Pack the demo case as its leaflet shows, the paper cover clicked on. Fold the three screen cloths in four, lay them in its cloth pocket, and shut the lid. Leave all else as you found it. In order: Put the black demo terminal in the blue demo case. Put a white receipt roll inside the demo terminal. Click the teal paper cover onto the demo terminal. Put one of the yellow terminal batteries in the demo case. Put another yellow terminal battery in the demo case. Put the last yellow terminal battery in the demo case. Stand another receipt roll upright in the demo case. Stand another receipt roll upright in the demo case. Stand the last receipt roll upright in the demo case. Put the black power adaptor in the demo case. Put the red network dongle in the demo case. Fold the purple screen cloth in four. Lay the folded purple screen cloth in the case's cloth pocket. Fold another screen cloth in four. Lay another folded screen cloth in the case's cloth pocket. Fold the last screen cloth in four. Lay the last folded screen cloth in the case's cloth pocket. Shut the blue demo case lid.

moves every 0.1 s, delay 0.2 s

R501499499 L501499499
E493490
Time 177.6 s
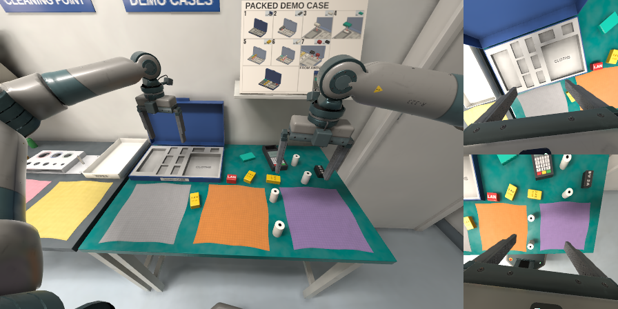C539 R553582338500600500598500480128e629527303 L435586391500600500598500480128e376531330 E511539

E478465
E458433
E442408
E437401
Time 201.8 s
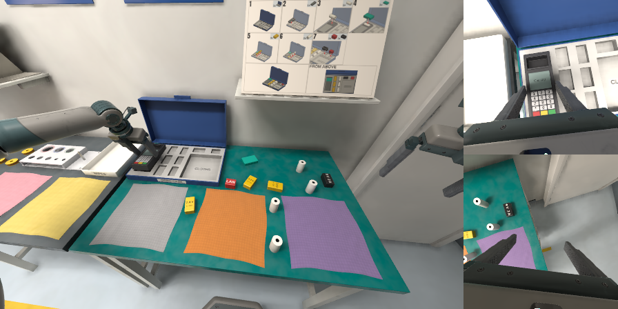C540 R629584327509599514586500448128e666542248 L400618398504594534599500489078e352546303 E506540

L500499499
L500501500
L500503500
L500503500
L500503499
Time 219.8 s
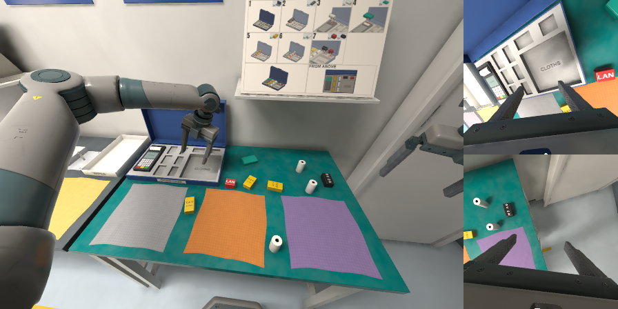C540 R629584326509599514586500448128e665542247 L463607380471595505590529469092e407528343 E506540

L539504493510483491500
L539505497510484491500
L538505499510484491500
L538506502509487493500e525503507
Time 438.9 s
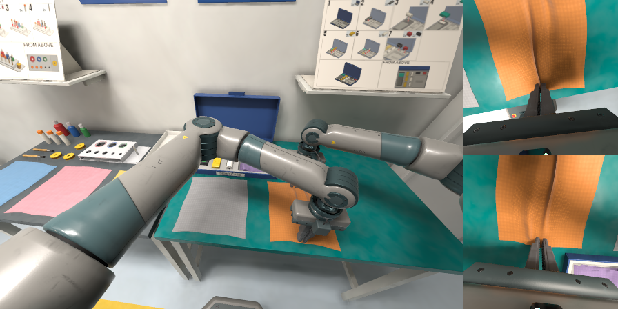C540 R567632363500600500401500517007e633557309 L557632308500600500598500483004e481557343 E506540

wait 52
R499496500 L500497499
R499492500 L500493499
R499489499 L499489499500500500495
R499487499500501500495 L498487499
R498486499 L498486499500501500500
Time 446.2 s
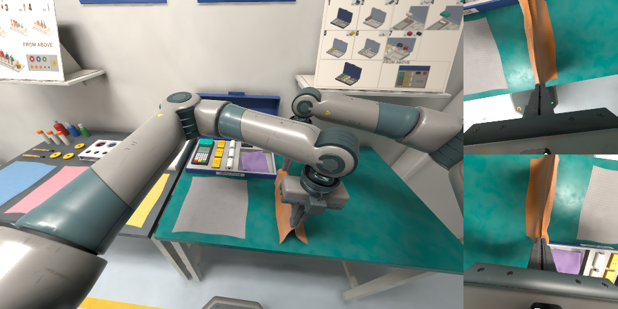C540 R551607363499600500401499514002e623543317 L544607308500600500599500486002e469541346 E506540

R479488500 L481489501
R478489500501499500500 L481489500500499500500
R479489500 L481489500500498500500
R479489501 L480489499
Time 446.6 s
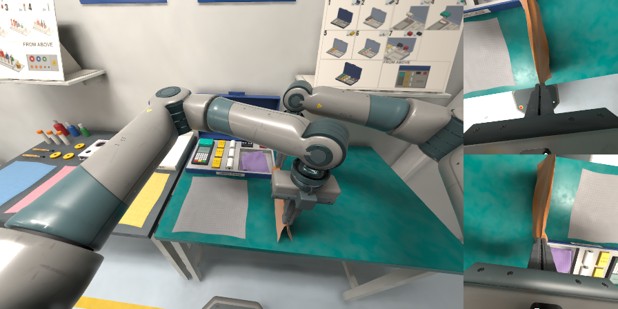C540 R544603364499600500401499512002e617540320 L537603309500600501599500487002e463538348 E506540

R480488501500499500500 L481489500
R486492500 L487492500
R492495499
hold
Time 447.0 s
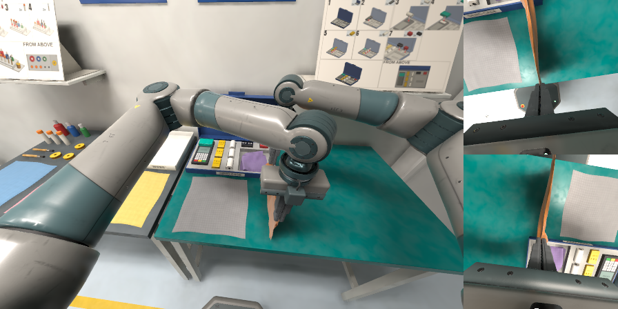C540 R538599365499600500401499511002e612538323 L531599309500600501599500488002e457536348 E506540

R499499499
hold
L499499499500499500500
hold
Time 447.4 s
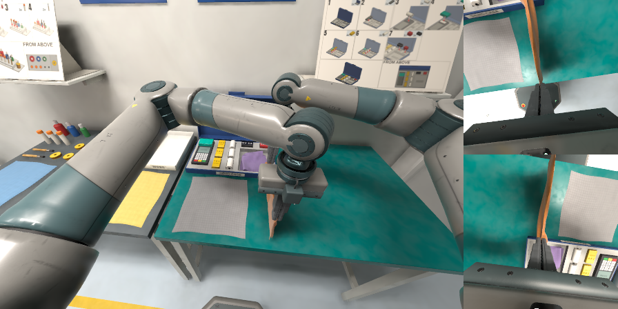C540 R537599365499600500401499511002e611538324 L531599309500600500599500488002e457536348 E506540

hold
hold
hold
hold
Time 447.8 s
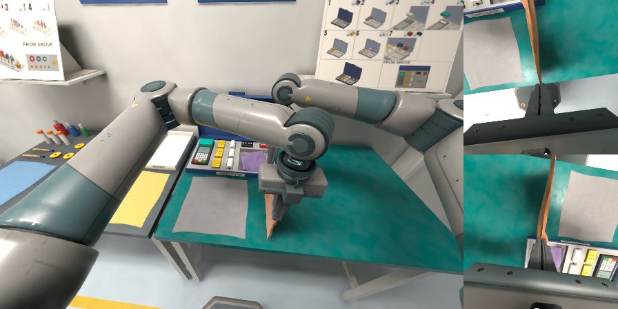C540 R537599365499600500401499511002e612538324 L531599309500600500599500489002e457536348 E506540

hold
hold
hold
hold
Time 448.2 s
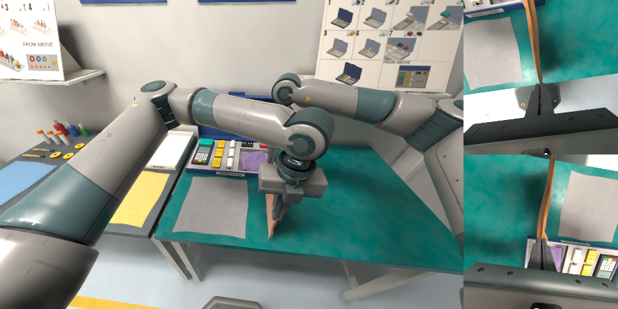C540 R537599365499600500401499511002e612538324 L531599309500600500599500489002e457536348 E506540

hold
hold
hold
hold
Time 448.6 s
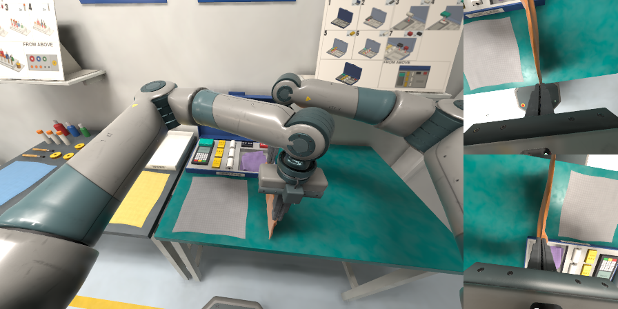C540 R537599365499600500401499511002e612538324 L531599309500600500599500489002e457536348 E506540

hold
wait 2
R502502499 L502502499
R505505499 L506505498
R508507498 L508507498
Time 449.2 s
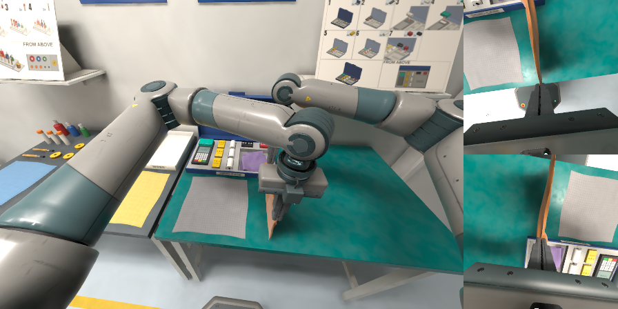C540 R537599365499600500401499511002e612538324 L531599309500600500599500489002e457536348 E506540

R509507498 L509507498
R509507498 L509507498
R509508498 L510508498
R511510498500500499500 L511510498
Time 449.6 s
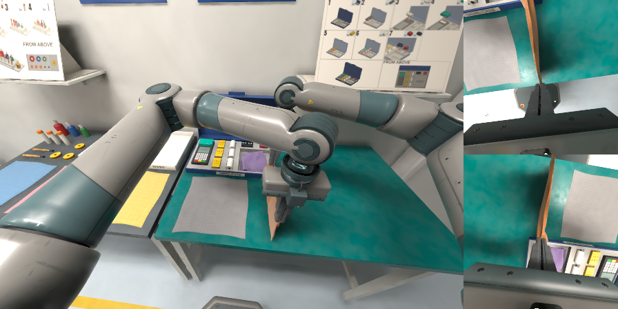C540 R540602364499600500401499511002e614540322 L534602309500600500599500489002e460538348 E506540

R513511498 L512512498
R514513498 L513513498
R514513497 L514513497
R515514497 L515513497
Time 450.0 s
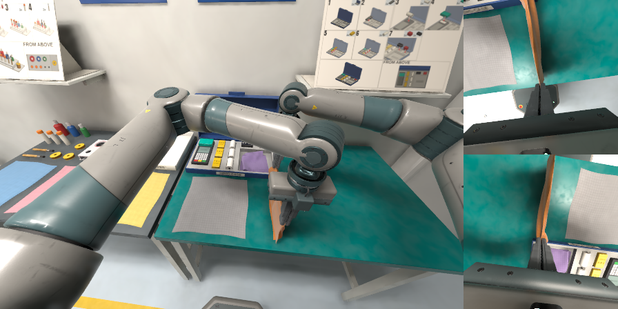C540 R544606364500600500401500511002e618543320 L538606308500600500599500489002e465541347 E506540

R515514497 L515514497
R515514497 L515514497
R515513498 L515514498
R515513498 L515514498
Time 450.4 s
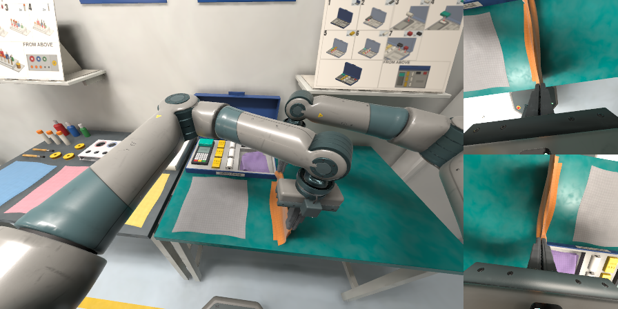C540 R550611363500600500401500511002e622546317 L544611308500600500599501489002e470544346 E506540

R514514498 L515514498e513506496
R514514497e509508493 L515514497e513506496
R514514497e510507492 L514514497e513510496
R515513497 L514513497e513512496
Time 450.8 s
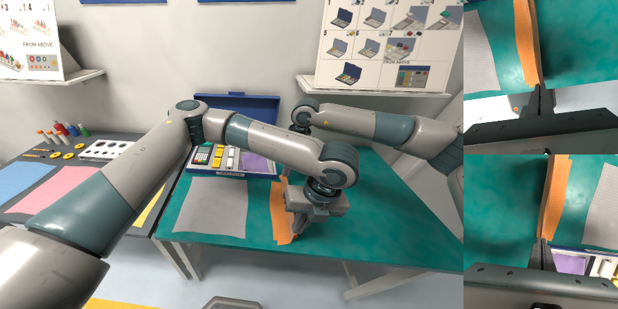C540 R556616363500600500401500511002e626549314 L550616307500600500599500489002e475546345 E506540

R515514497 L515514497e514512495
R515514498 L515514498e514509495
R515514498 L515514498
R515512498 L514512498
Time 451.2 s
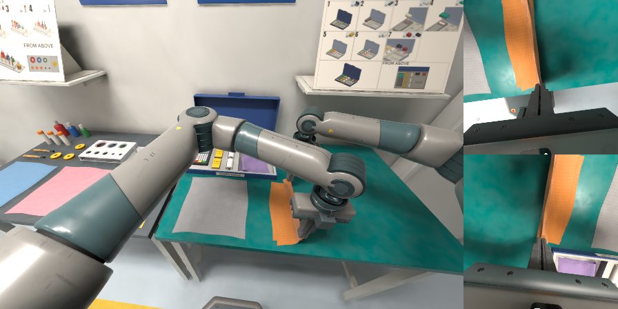C540 R561623362500600500401500511002e630552311 L556623307499600500599501489002e481551343 E506540

R513511498 L513512498
R511510498 L511510497
R509508498 L509508498
R508506498 L508506498
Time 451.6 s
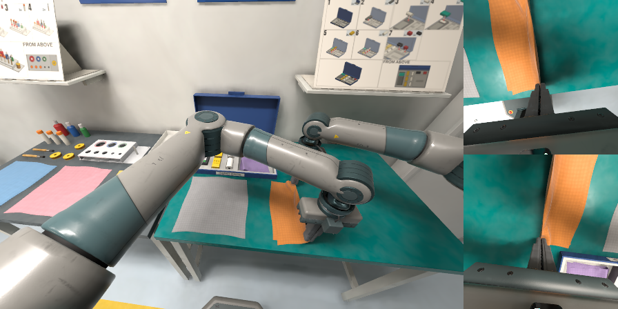C540 R567627361500600500401500511002e633554308 L561627306500600500599501489002e485553341 E506540

R507504498 L507505498
R506504498 L506504498
R506504498500500500514 L505504499500500500514
R505503499 L505502499
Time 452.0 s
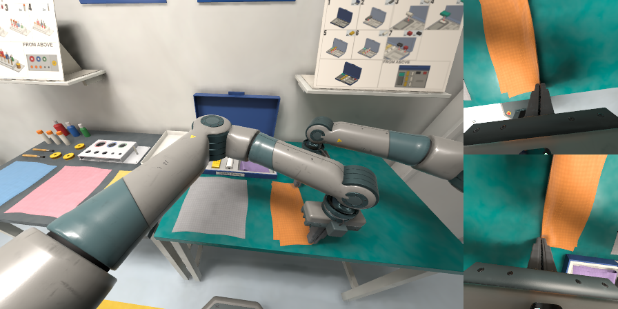C540 R570629361500600500401500511002e635555306 L564630305500600500599500489002e487555340 E506540

R505502499500500500517 L505501499500500500508
R504499499 L504499499
R504497498 L503498499
R503497498 L503497499
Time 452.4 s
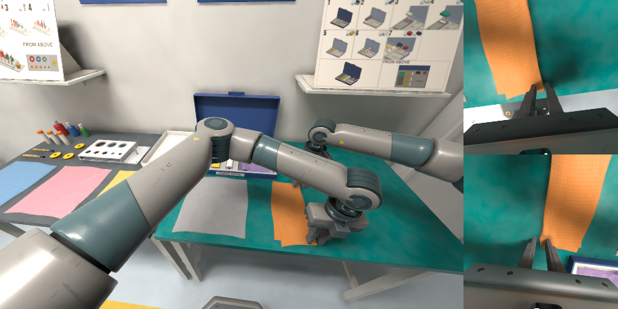C540 R572631361499600500401499511024e636556305 L566631305499600500599501489024e489556339 E506540

R503496499500500500505 L503496499500500499506
R502492499 L502492499
R501486499 L501487499
R500482499 L500483499
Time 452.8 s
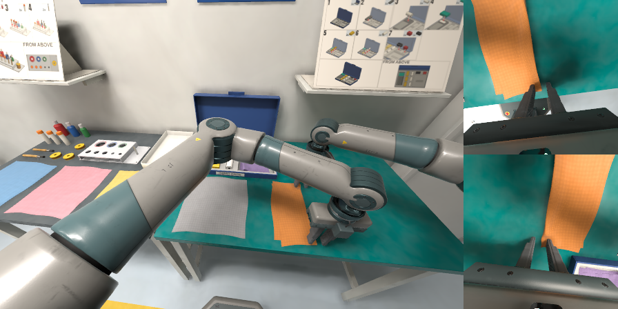C540 R574630361499600500401499511029e637556304 L568630305500600500599500489030e490555339 E506540

R500481499 L500481499
R500481499 L500481499
R500483499 L500483499
R500488499 L500488499
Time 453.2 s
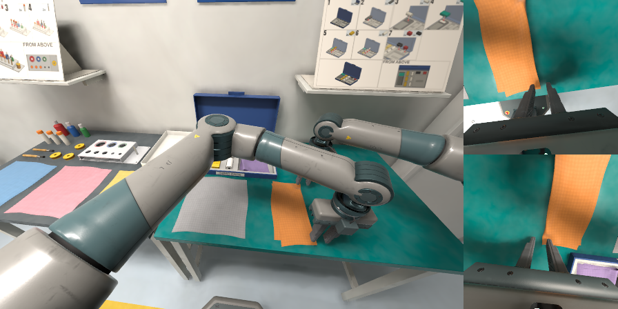C540 R574624361499600500401499511029e638553304 L568624305500600500599500489030e490552339 E506540

hold
hold
hold
R502498496500507499516 L491499503500508500516
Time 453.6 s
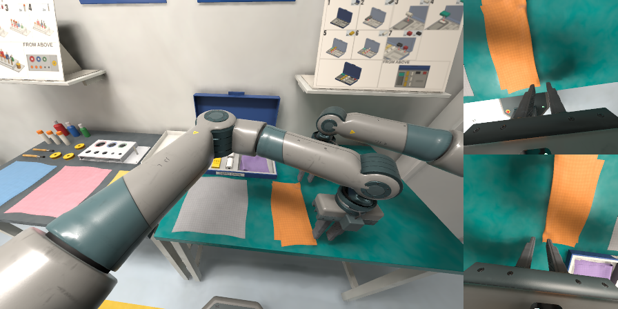C540 R574621361499600500401499511029e638551304 L568620305500600500599500489030e490550338 E506540

R504498493500514499500e505498496 L482499507500515500500
R507498490500519500500e508498492 L476498510500519500500
R507499490500521500500e508499491 L475498510500520500500
R507499489500521500500e508500491 L475499510500521500500
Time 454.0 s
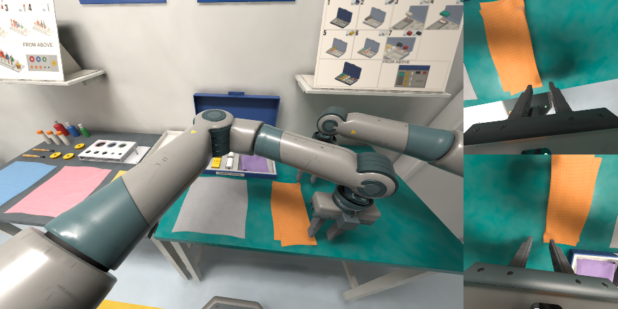C540 R575620359500600500402500522045e639551302 L565621307500600500597500478046e485550341 E506540

R506499489500521500500 L476499510500521500500
R506499489500520500500 L477499511500521501500
R505499488500520500500 L478499512500520501500
R503499487500520500500 L480500513500520500500
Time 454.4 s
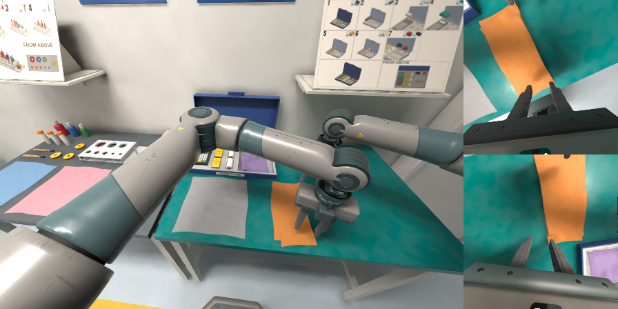C540 R578621355500600500412500547045e642551299 L556621311501600500588499453046e477550344 E506540

R502500486500521500500 L481500514500520500500
R500500486500521500500 L483501515500520500500
R499501485500520500500 L484501515501520500500
R498501485500520500500 L486501515501521500500
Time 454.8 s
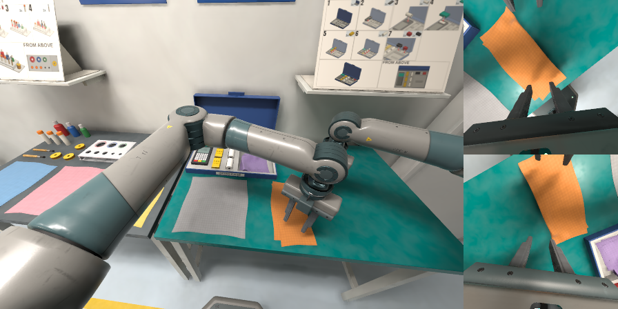C540 R580621351500600501427499568045e645551295 L549621316500600500573500432046e469551347 E506540

R497501484500520500500 L486501516500521500500
R495501484499521500500 L487501516500520500500
R494501485499521500500e501498499 L488502516500520500500
R493502485499520500500e501498499 L490502515501520500500
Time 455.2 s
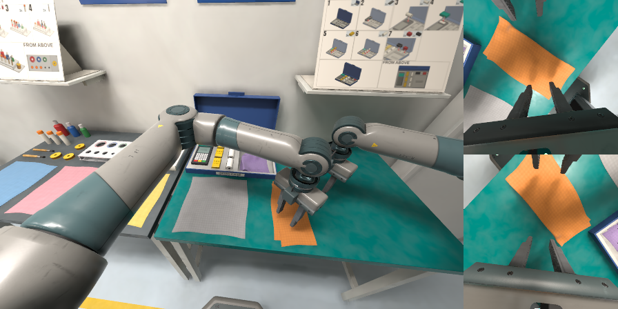C540 R579622346500600501447499585045e647552293 L544622322500600500553500415046e462551349 E506540

R492502485500520500500 L492503515500520500500e490499502
R491502485500520500500 L493502515500520500500
R489502486500520499500 L495503515500521500500
R488503486500520500500 L495503514501521500500
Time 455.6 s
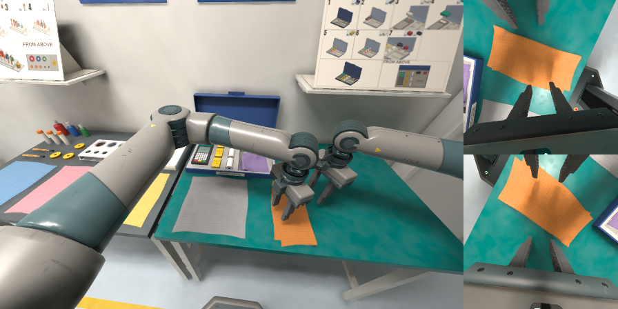C540 R577622341500600501470499596045e647551292 L541622328500600500530500404046e458551349 E506540

R487503486500521500500 L496503514501520500500
R487503486500521500500 L496503514501520500500
R488503487499519500500 L496503512500519500500
R491502491499513500500 L497502508500513500500
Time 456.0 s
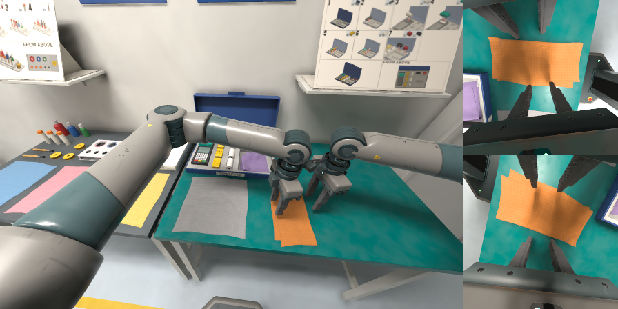C540 R573624336500600501496499600045e646553294 L540624333500600500504500400046e456552350 E506540

hold
hold
hold
hold
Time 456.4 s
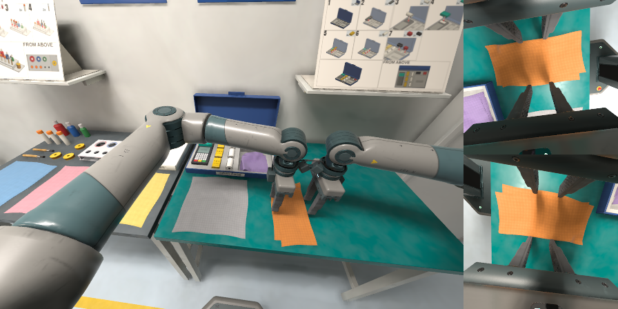C540 R571625333500600500511500599045e646553295 L539625336500600500489500401046e455552350 E506540

hold
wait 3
R498504499 L498504499
R497510499 L497510500500501500500
R496514499 L497515500
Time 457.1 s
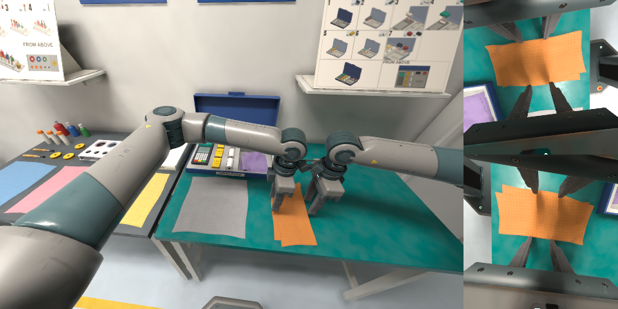C540 R570625333500600500511500599045e646554295 L539625336500600500489500401046e455552350 E506540

R495514500 L497515500
R496511500501500500500 L498511499
R498507499 L499507499
R499506499 L499505499
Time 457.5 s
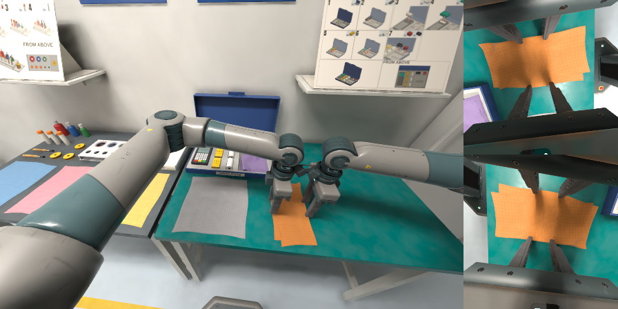C540 R569630333500600500511500599046e645556296 L538631337500600500488500401046e455556350 E506540

R500507501 L499505499
R499505501 L499503500
hold
hold
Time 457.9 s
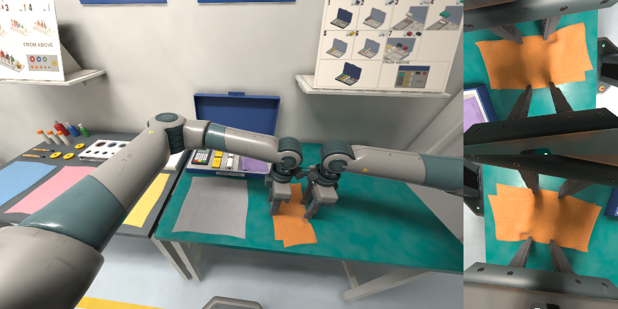C540 R569632333500600500511500599046e645558296 L538632336500600500488500401046e455557350 E506540

hold
R499501500500500500492 L499500500500500500492
hold
hold
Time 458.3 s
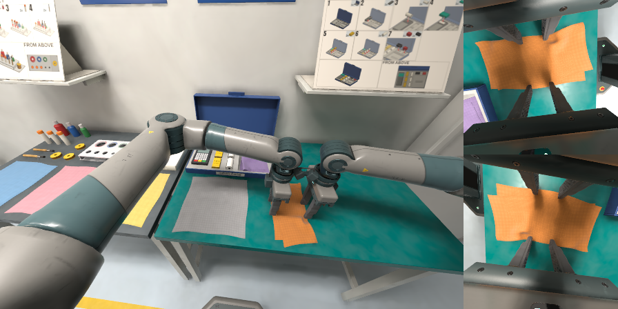C540 R569632333500600500511500599038e645558296 L539632337500600500488500401038e455557350 E506540

hold
R499501499501500500496 L499501499500500500496
hold
hold
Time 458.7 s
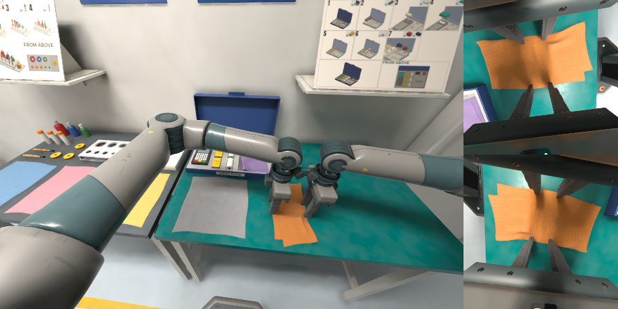C540 R569632333500600500511500599035e645558296 L539632337500600500488500401035e455557350 E506540

hold
R499501500500500500493 L499500499500500500493
hold
hold
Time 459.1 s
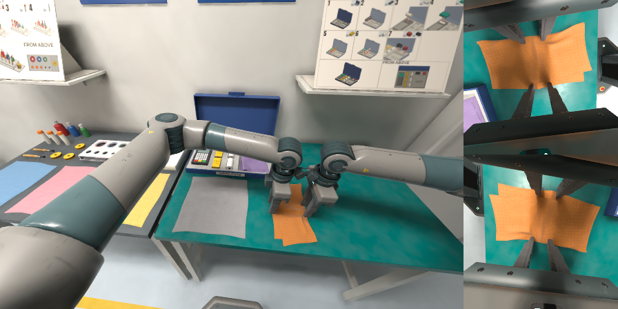C540 R569632333500600500511500599028e645558296 L539632337500600500488500401028e455557350 E506540

hold
R500501500501500499495 L499501499500500500495
hold
hold
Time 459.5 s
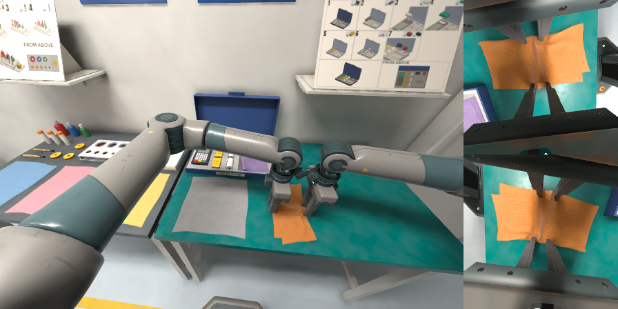C540 R569632333500600500511500599023e645558296 L539632337500600500488500401023e455557350 E506540

hold
R499501499500500500493 L499500499500500500494
hold
hold
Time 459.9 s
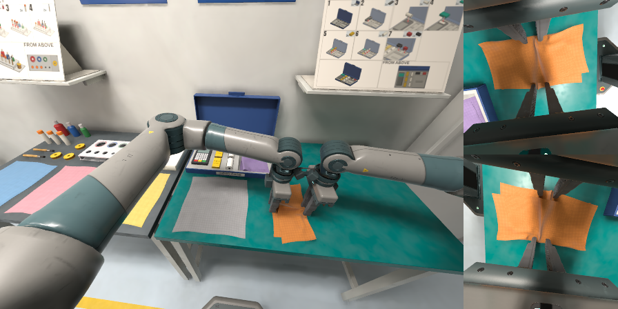C540 R569632333500600500511500599017e645558296 L539632337500600500488500401018e455557350 E506540

hold
R500501499500500500494 L499501500500500500494
hold
hold
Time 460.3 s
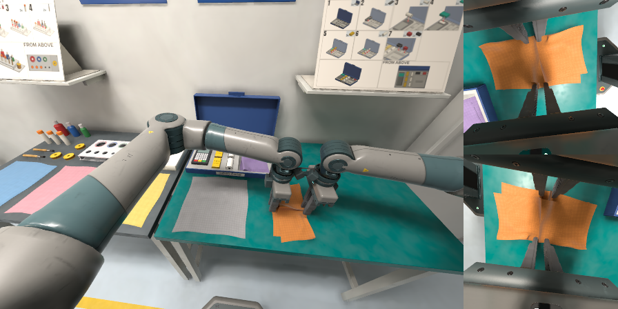C540 R569632333500600500511500599012e645558296 L539632337500600500488500401012e455557350 E506540

hold
R499501499500500499494 L499500500500500500494
R499501499500500499494 L499500500500500500494
hold
L499500499500500500495
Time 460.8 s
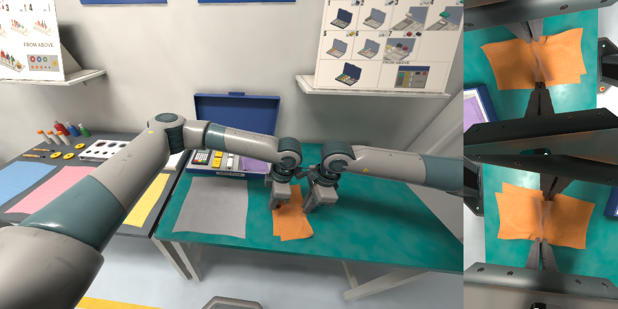C540 R569632333500600500511500599007e645558296 L539632337500600500488500401003e455557350 E506540

hold
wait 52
R499497499 L499497499
R499493499 L499493499
R499490499500500500490 L499490499
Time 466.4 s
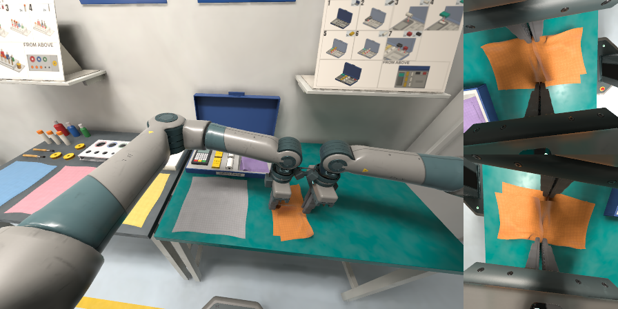C540 R569632333500600500511500599006e645558296 L539632337500600500488500401002e455557350 E506540

R499488499 L499488499
R499487500 L499486499
R499485500 L499485499
R499483499 L499484499
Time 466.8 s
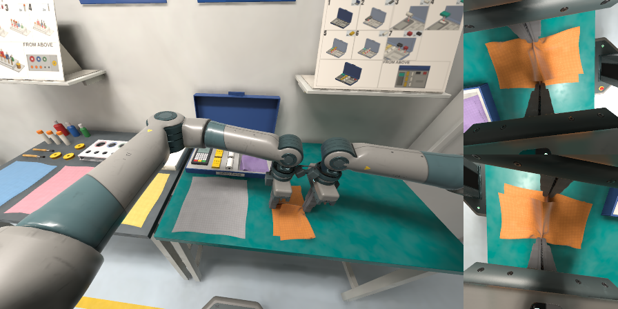C540 R569629333500600500511500599002e645556296 L538629336500600500488500401002e455555350 E506540

R499483499e501490500 L499484499
R499483499e500488501 L500483499
R499484499 L500484499
R499489499 L499489499
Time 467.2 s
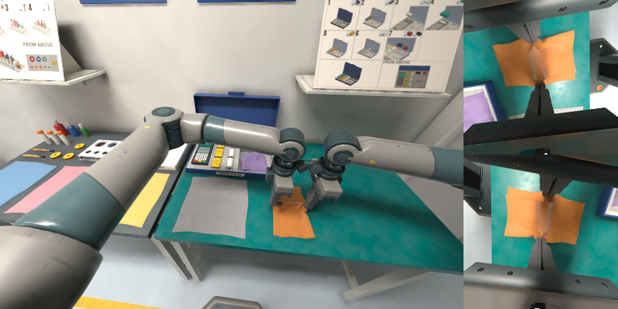C540 R569624333500600500511500599002e645552296 L538624336500600500488500401002e454552350 E506540

L499494500
hold
hold
hold
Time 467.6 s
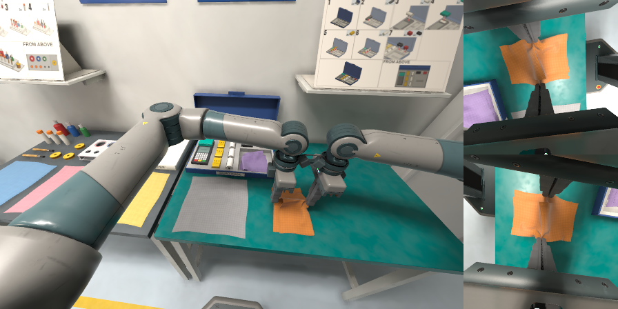C540 R569620333500600500511500599002e645550296 L539620336500600500488500401002e455550350 E506540

hold
R499493499e500501502 L499493499e501493500
R499487499e500495500 L499487499e499493500
R499483499 L499483499e500489500
R499483498 L499483499
